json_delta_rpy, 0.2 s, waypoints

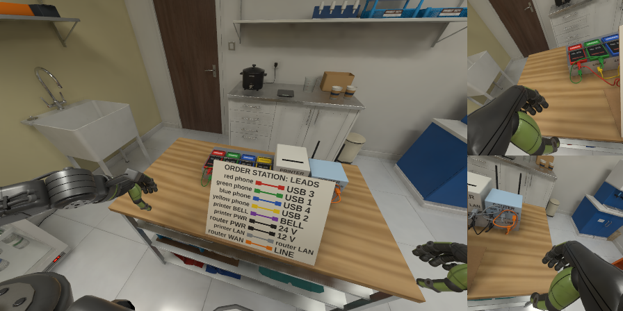R 331 -367 201, 11 26 -96, 91 -41 -1, 56, tips 15 11 124, 21 82 126, 4 82 125, -13 83 121, -28 85 109. L 326 370 199, 10 -23 -97, -90 -44 1, 56, tips 15 -11 124, 21 -82 126, 4 -82 125, -12 -83 122, -28 -85 109. Base. Head 16 39. Camera 100 23 629, 75 21 -63, 27 -96 0

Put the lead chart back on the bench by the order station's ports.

{"right": {"position": {"x": -0.5, "y": -1.6, "z": -0.2}, "rotation": {"roll": -0.8, "pitch": 0.1, "yaw": -0.5}, "thumb": {"thumb_x": 0.1, "thumb_y": 0.1, "thumb_z": 0.0}, "index": {"index_x": 0.0, "index_y": 0.2, "index_z": 0.0}, "little": {"little_x": 0.1, "little_y": -0.5, "little_z": -0.1}}, "left": {"position": {"x": -3.2, "y": 2.4, "z": -1.2}, "rotation": {"roll": 0.4, "pitch": -0.4, "yaw": -0.6}, "thumb": {"thumb_x": 0.2, "thumb_y": 0.6, "thumb_z": 0.1}, "index": {"index_x": 0.0, "index_y": 0.4, "index_z": 0.0}, "ring": {"ring_x": 0.0, "ring_y": -0.2, "ring_z": 0.0}, "little": {"little_x": 0.0, "little_y": -0.3, "little_z": -0.1}}, "base": {"forward": 0.0, "left": -0.1, "turn_left": 0.0}}
